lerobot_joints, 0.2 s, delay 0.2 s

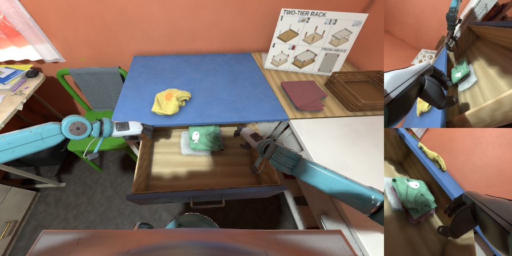R joints 21 55 -48 116 -2 -35 53, 482 -216 741, 34 9 -94, 86 36 35, 34, tips 15 22 124, 21 71 125, 4 71 125. L joints 62 67 -80 112 97 -24 -53, 463 194 803, 27 -18 -95, -25 93 -25, 26, tips 15 -26 124, 21 -67 125, 4 -68 125. Torso joints 246. Base. Head 0 55. Camera 165 0 1289, 57 0 -82, 0 -100 0
{"right_j1.pos": 20.7, "right_j2.pos": 54.7, "right_j3.pos": -47.6, "right_j4.pos": 115.6, "right_j5.pos": -2.4, "right_j6.pos": -34.5, "right_j7.pos": 53.3, "right_grip.pos": 36, "right_thumb_x.pos": 14.7, "right_thumb_y.pos": 22.0, "right_thumb_z.pos": 124.4, "right_index_x.pos": 21.1, "right_index_y.pos": 71.1, "right_index_z.pos": 125.5, "right_middle_x.pos": 4.2, "right_middle_y.pos": 71.1, "right_middle_z.pos": 125.4, "left_j1.pos": 62.2, "left_j2.pos": 66.8, "left_j3.pos": -79.8, "left_j4.pos": 111.9, "left_j5.pos": 97.4, "left_j6.pos": -23.9, "left_j7.pos": -53.1, "left_grip.pos": 27, "left_thumb_x.pos": 14.7, "left_thumb_y.pos": -26.1, "left_thumb_z.pos": 124.4, "left_index_x.pos": 21.0, "left_index_y.pos": -67.0, "left_index_z.pos": 125.3, "left_middle_x.pos": 4.1, "left_middle_y.pos": -67.8, "left_middle_z.pos": 125.4, "t1.pos": 246.0, "forward.pos": 0.0, "left.pos": 0.0, "turn_left.pos": 0.0, "pan.pos": -0.1, "tilt.pos": 54.9}

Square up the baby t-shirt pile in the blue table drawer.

{"right_j1.pos": 15.7, "right_j2.pos": 38.1, "right_j3.pos": -40.5, "right_j4.pos": 103.2, "right_j5.pos": -18.6, "right_j6.pos": -37.3, "right_j7.pos": 60.1, "right_grip.pos": 36, "right_thumb_x.pos": 14.9, "right_thumb_y.pos": 22.5, "right_thumb_z.pos": 124.5, "right_index_x.pos": 21.1, "right_index_y.pos": 71.1, "right_index_z.pos": 125.5, "right_middle_x.pos": 4.3, "right_middle_y.pos": 71.0, "right_middle_z.pos": 125.4, "left_j1.pos": 62.2, "left_j2.pos": 66.8, "left_j3.pos": -79.8, "left_j4.pos": 111.9, "left_j5.pos": 97.4, "left_j6.pos": -23.8, "left_j7.pos": -53.1, "left_grip.pos": 28, "left_thumb_x.pos": 14.8, "left_thumb_y.pos": -25.7, "left_thumb_z.pos": 124.5, "left_index_x.pos": 20.9, "left_index_y.pos": -67.3, "left_index_z.pos": 125.4, "left_middle_x.pos": 4.1, "left_middle_y.pos": -68.1, "left_middle_z.pos": 125.6, "t1.pos": 246.0, "forward.pos": 0.1, "left.pos": -0.1, "turn_left.pos": 0.0, "pan.pos": -0.1, "tilt.pos": 54.9}
